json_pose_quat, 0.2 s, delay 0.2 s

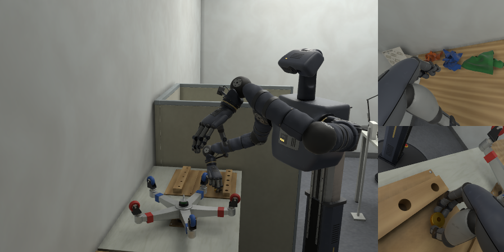R 139 -551 773, 0 0 -100, 15 99 0, 22, tips 15 27 124, 24 64 125, 6 64 125, -10 40 60, -21 39 55. L 546 95 1280, 0 0 -100, -100 0 0, 96, tips 15 12 123, 21 -106 124, 4 -106 125, -13 -107 122, -28 -104 102. Base. Camera 1134 1150 1672, -42 -87 -26, -90 43 0
{"right": {"position": [0.139, -0.551, 0.773], "rotation": [0.001, -0.075, -0.997, -0.001], "gripper": 0.022, "thumb": [0.015, 0.027, 0.124], "index": [0.024, 0.064, 0.125], "middle": [0.006, 0.064, 0.125], "ring": [-0.010, 0.040, 0.060], "little": [-0.021, 0.039, 0.055]}, "left": {"position": [0.546, 0.095, 1.280], "rotation": [0.000, 0.707, -0.707, 0.000], "gripper": 0.096, "thumb": [0.015, 0.012, 0.123], "index": [0.021, -0.106, 0.124], "middle": [0.004, -0.106, 0.125], "ring": [-0.013, -0.107, 0.122], "little": [-0.028, -0.104, 0.102]}, "base": [0.000, 0.000, 0.000]}

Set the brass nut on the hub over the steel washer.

{"right": {"position": [0.139, -0.550, 0.790], "gripper": 0.007, "thumb": [0.016, 0.040, 0.120], "index": [0.023, 0.056, 0.123], "middle": [0.006, 0.058, 0.123], "ring": [-0.010, 0.041, 0.058], "little": [-0.021, 0.040, 0.052]}}
